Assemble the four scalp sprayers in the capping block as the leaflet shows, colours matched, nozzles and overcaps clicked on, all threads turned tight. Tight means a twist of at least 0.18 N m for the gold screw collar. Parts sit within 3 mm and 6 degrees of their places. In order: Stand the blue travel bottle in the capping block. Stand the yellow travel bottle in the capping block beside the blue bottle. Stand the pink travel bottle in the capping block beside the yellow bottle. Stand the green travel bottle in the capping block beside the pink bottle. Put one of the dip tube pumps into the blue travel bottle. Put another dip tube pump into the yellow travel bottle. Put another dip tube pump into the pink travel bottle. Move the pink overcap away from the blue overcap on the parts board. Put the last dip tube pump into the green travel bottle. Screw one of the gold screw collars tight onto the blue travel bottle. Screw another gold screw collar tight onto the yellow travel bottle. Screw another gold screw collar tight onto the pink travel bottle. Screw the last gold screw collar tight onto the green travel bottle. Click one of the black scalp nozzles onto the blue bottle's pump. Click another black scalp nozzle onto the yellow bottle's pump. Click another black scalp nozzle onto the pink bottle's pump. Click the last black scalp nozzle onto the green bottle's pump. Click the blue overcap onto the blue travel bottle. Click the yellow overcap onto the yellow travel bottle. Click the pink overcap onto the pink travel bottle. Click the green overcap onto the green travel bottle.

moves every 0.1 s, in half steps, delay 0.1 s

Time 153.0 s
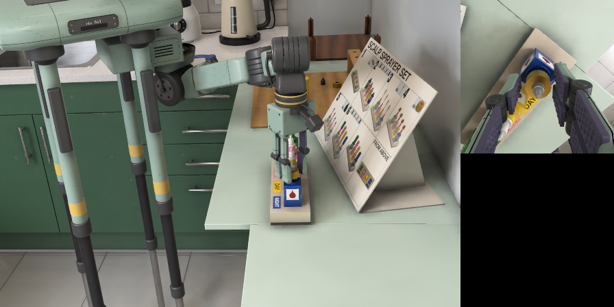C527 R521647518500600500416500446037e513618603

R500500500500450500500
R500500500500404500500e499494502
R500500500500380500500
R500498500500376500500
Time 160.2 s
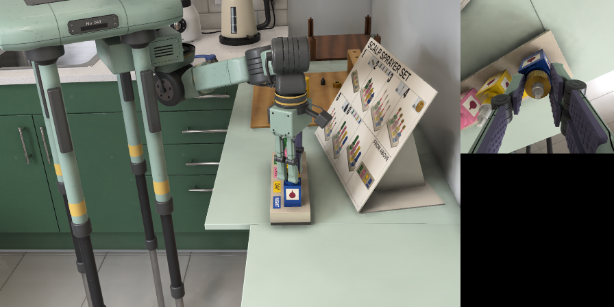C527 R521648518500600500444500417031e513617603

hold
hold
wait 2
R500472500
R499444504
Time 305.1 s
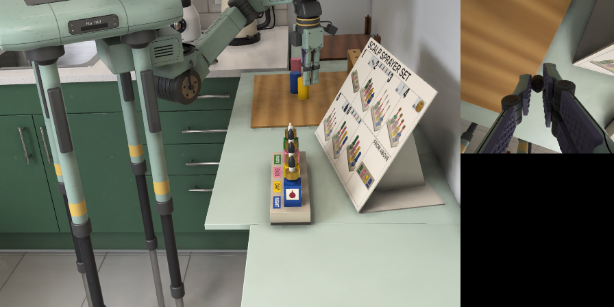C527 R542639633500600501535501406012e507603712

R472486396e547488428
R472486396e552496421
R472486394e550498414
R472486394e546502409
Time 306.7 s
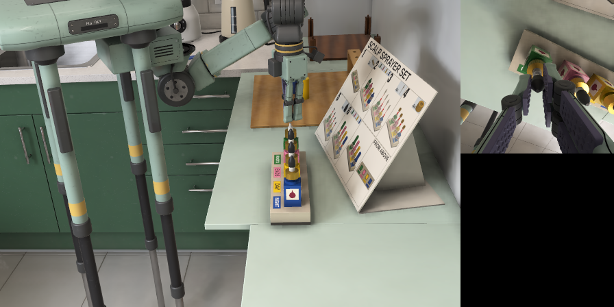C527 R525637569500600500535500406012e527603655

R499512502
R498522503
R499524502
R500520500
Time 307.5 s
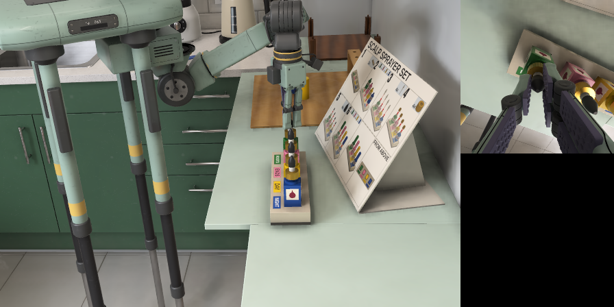C527 R524641569500600500535500406012e529605656

R502506501
R500494500
R500486500e494488501
R500478500
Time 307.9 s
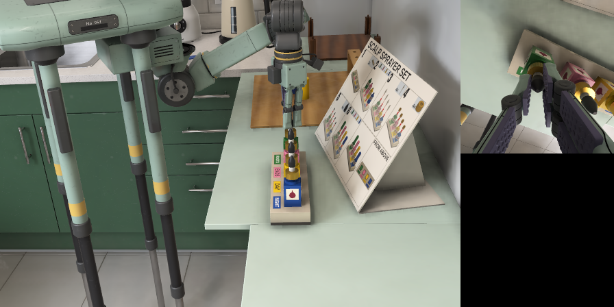C527 R525640569500600500535500406012e528604656

R499484502
hold
hold
R500508500
R500516500
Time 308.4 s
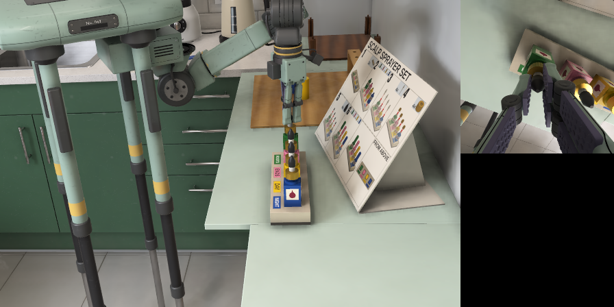C527 R524638570500600500535500406012e528603656

R500522500
R500520500500500500518
R500512500
hold
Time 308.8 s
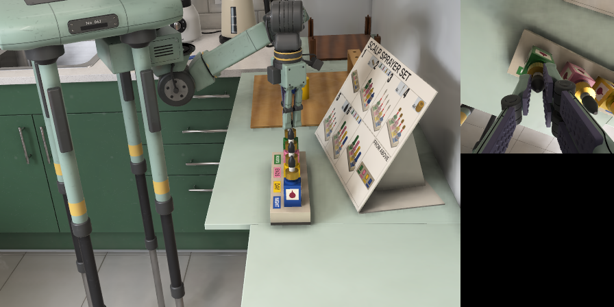C527 R524642570500600500535500406014e529605656

hold
hold
hold
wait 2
R502472501
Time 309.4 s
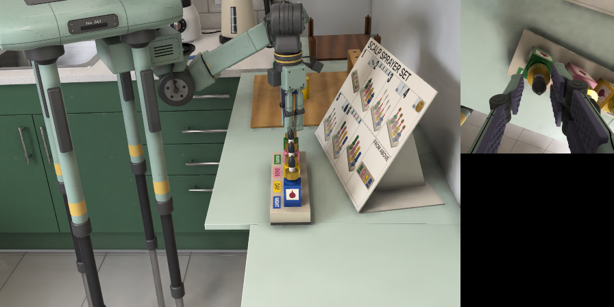C527 R524643570500600500535500406031e529605656

R501444506e486474499
R503424522497496500500e480464515
R505426545497490500500e481468536
R510450577497482500500e488482570
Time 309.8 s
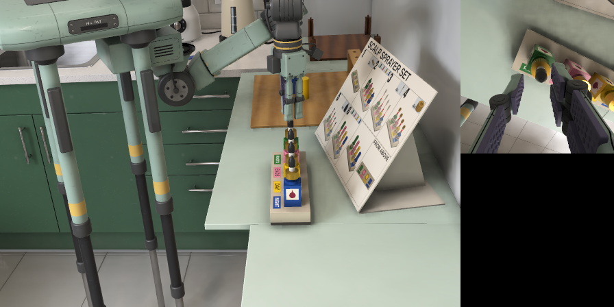C527 R525631573500600499537499407031e526599660

R511480598496478502524e491498598
R513506610496476502500e489512614
R513514612498476503500e485522616
R513518612498474503500e479528613
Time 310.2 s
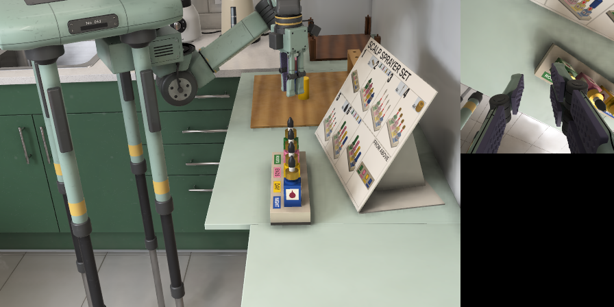C527 R527628593500600496551496414031e523601682

R513518612498474503500e473530611
R513520615498474503500e466534608
R513518615498476503500e458536605
R513518612496476505500e453538598
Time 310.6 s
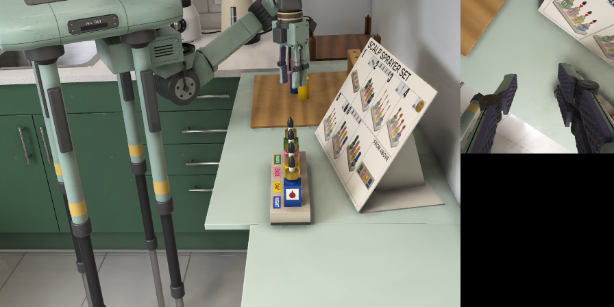C527 R530630613499600493564495424050e518606700

R513518612496476505500e445536595
R513518612498474503500e424516593
R513518615498474503500e415516588
R512518614498476506500e410508574
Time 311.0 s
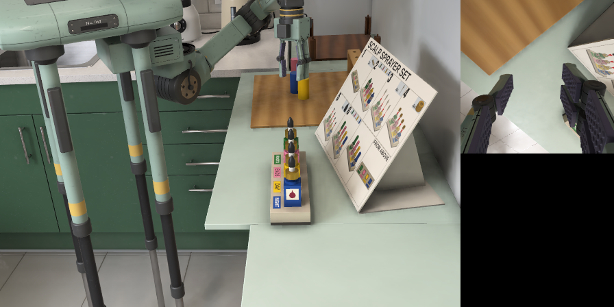C527 R533634637499599489577494436055e506613720

R513518612498476506500e411508564
R515516614496474505500e412510556
R513516610498476503500e413502546
R513516610498476503500e419504538
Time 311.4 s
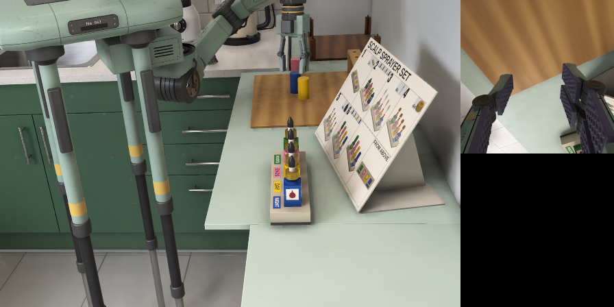C527 R535638664497599485588495454055e483615737

R513516612498476506500e421498529
R514516611496476505500e427496521
R513518612498476506500e438502517
R511520608499476504500e456516516
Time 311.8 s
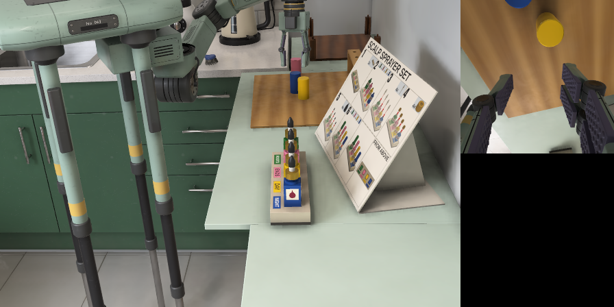C527 R538642687497598482595498470055e468616742

R511526598499478504500e461506510
R509536566499486502500e465496505
R504542531500492500500e476500504
R502530507e490504503
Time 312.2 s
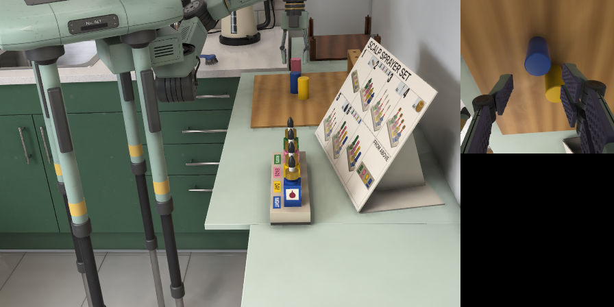C527 R540647704496598480598500482055e462617744

R502512501
hold
hold
R501520496
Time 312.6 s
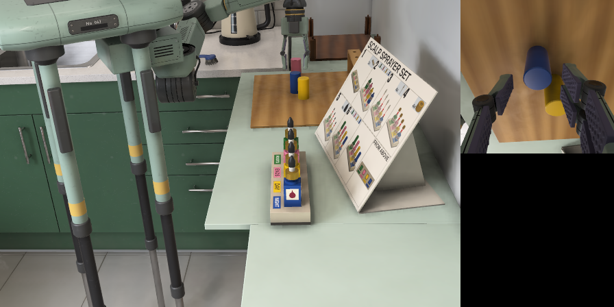C527 R540651705497598480599500484055e460617744

R499542492
R499550492
R499544492e499516504
R499534492
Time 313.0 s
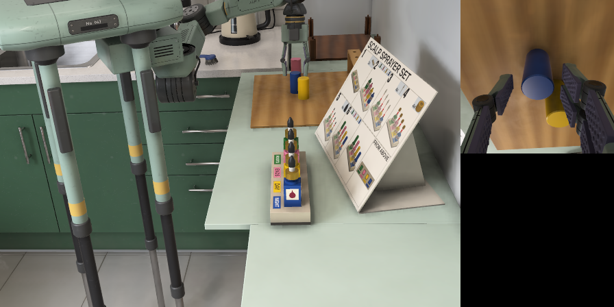C527 R540658703497598480599500483055e460622746

R499526494
R500514497
hold
hold
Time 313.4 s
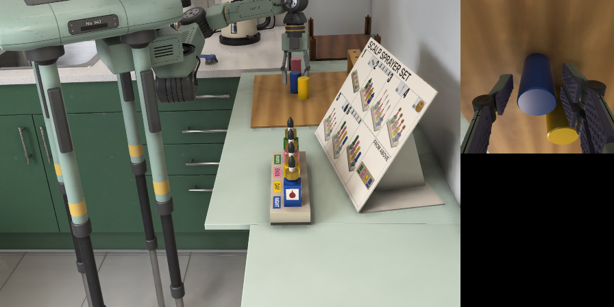C527 R540663702497598480599500483055e460624746

R500500500500500500460
R500500500500500500460
R500500500500500500460
R500500500500500500460
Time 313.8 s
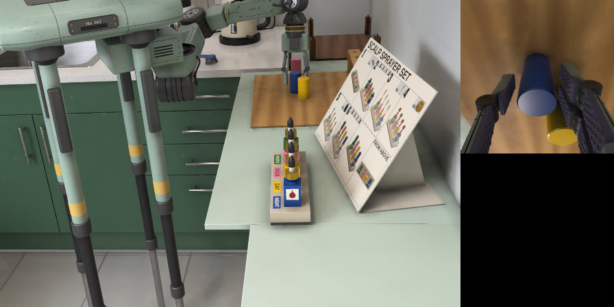C527 R540663702497598480599500483043e460624746

R500500500500500500460
R500500500500500500464
hold
hold
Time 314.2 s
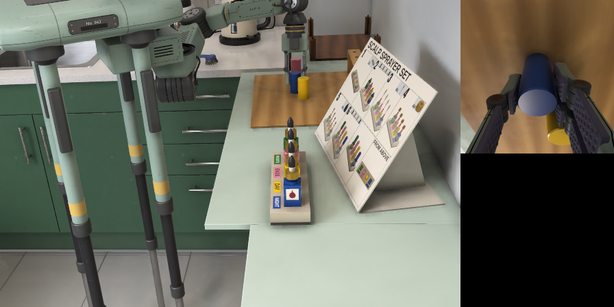C527 R540663702497598480599500483035e460624746

hold
hold
R500472500
R500442500e505468491
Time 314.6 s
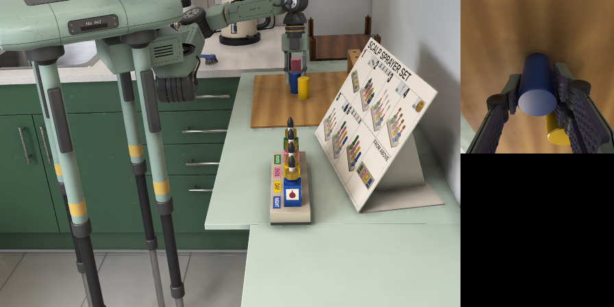C527 R540661702497598480599500484034e460623746

R499416494e510454485
R498408486e512450482
R497406472e517448478
R495414455e520448475
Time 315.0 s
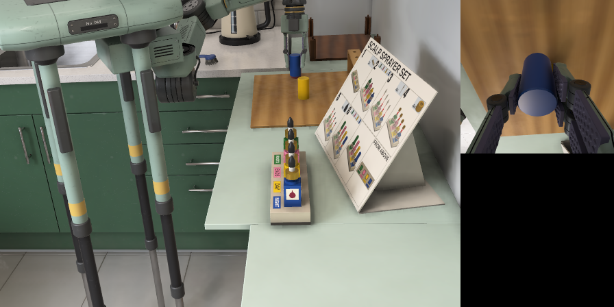C527 R540643700497598480599500484034e462613742

R494426434e524450473
R492442417e527454473
R490462400499502502500e540476478
R489478392e552492483
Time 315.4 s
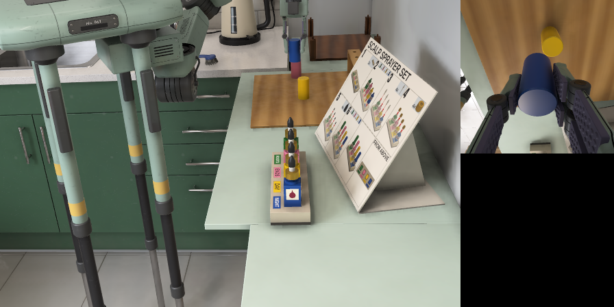C527 R538630683497598481599500483034e468604737

R490488390e562504483
R489492389e567502477
R488496386e574504472
R490494387e574498464
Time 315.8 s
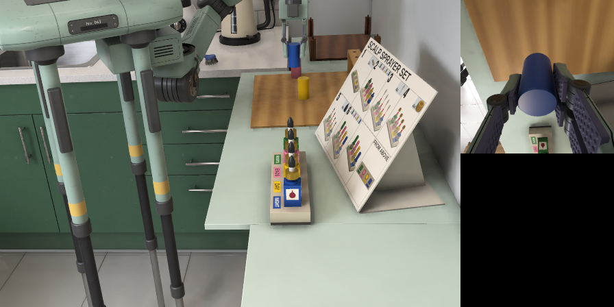C527 R536628662496598481598500483034e478604733

R490494387e578500457
R487494388e582502448
R487494385e590508438
R490494387498502499500e579498432
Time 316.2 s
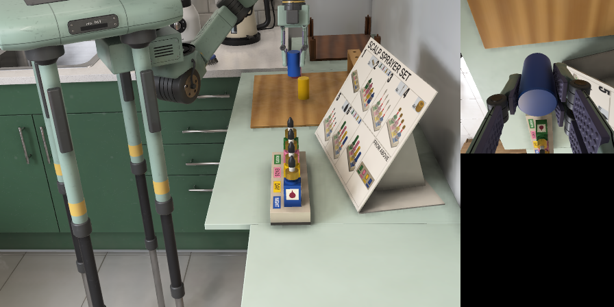C527 R533627635496598481598500483034e499604721

R490494387e576498423
R489494389e567494418
R488494386e569502409
R489494384e561498403
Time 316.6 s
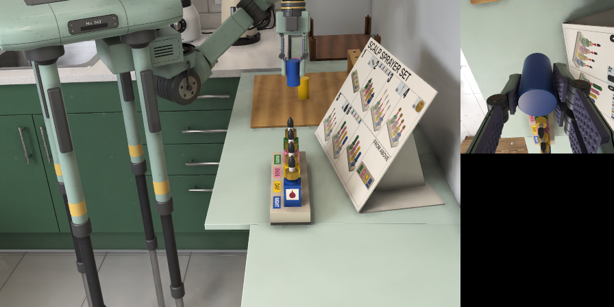C527 R531625611496598481598500482034e514603703

R490494387e558506398
R489494389e545498398
R489494389e538500395
R490494387e531502390
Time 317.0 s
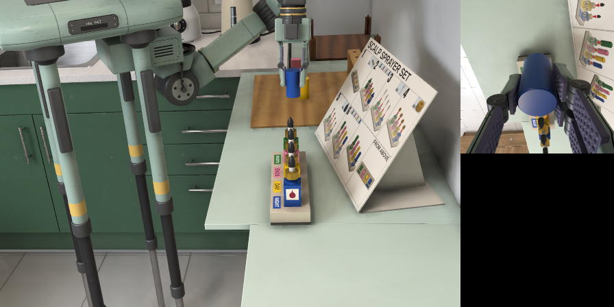C527 R528624588496598481598500482034e524603681

R489496384498502499500e520498388
R489494384e504488391
R488494386e501498389
R488492386e501510383
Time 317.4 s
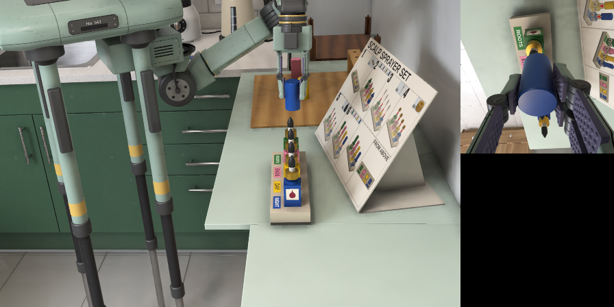C527 R526623567496598481598500481034e527602663

R491496389e490506387
R491496389e476496392
R490494387498500499500e465494390
R491494386e454494387
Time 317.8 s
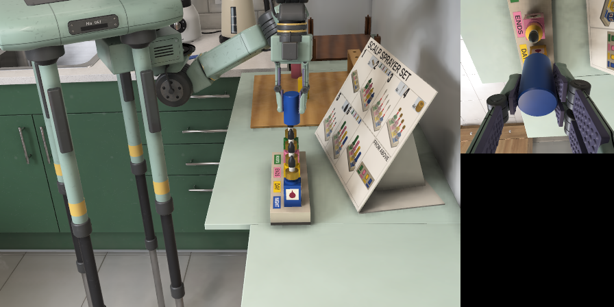C527 R523622540496598481598501481034e522602632

R491498389e447500389
R492504397e444504397
R495522429e467512438
R500536467e498516480
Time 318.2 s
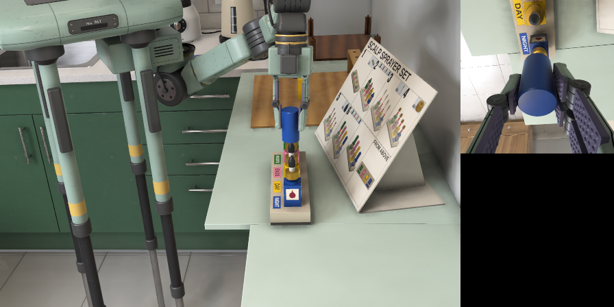C527 R521622521495598481598501481034e513602614

R506528492
R506510499499502502500
hold
hold
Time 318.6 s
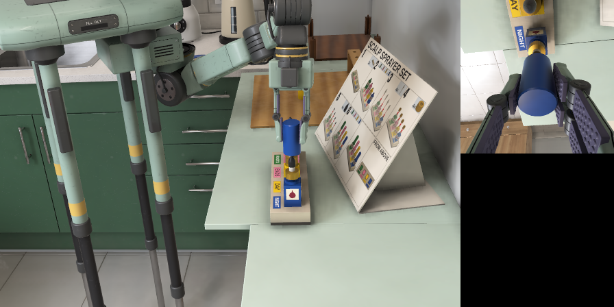C527 R521627518495598480598501480034e513605611

R498516499
R498532499
R498544499
R500546500
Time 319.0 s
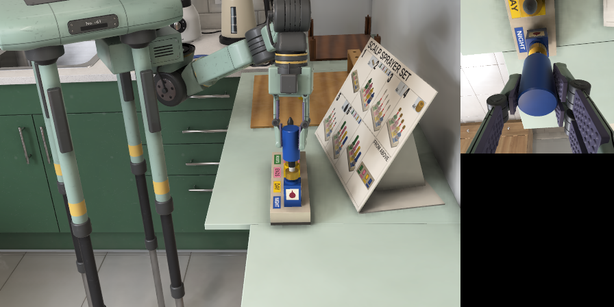C527 R521631518496598481598500480034e514606612

R500548500
R500548500e517516514
R500540500
R500532500
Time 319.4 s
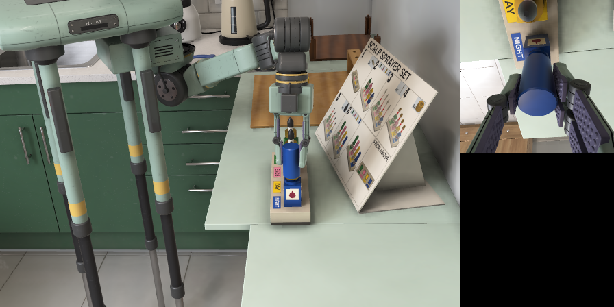C527 R521642518496598481598500480034e519611615

R500526500
R500520500
R500516500
R500514500
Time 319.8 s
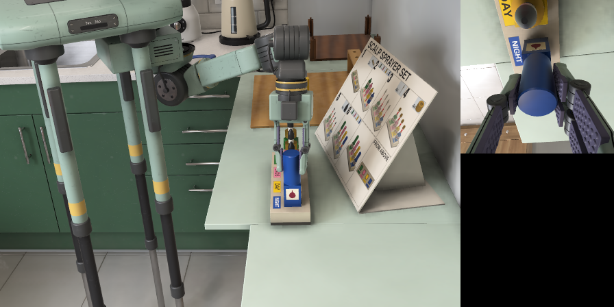C527 R521644518496598480598500480034e520613616

R500504500
R498494499
R498484499
R498476499
R499480502
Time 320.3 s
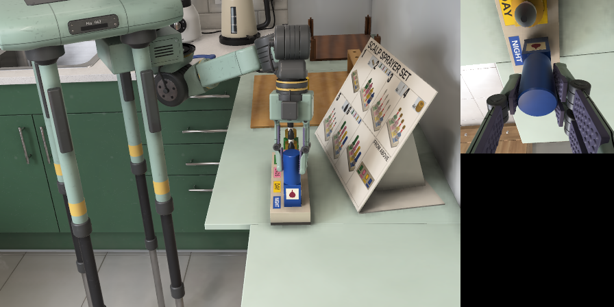C527 R521642518496598481598500480034e519612615

hold
hold
hold
R498510499
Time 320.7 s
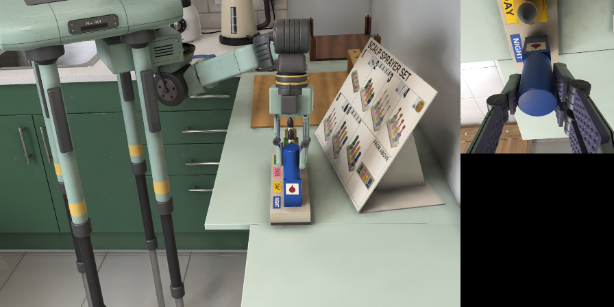C527 R521641518496598480598500480034e519611615

R498518499
R500524500
R500520500500500500520
R500512500
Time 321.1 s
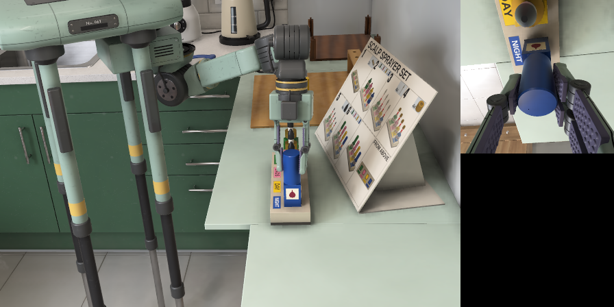C527 R521644518496598480598500480034e520613616

R500510500
hold
hold
R500500500
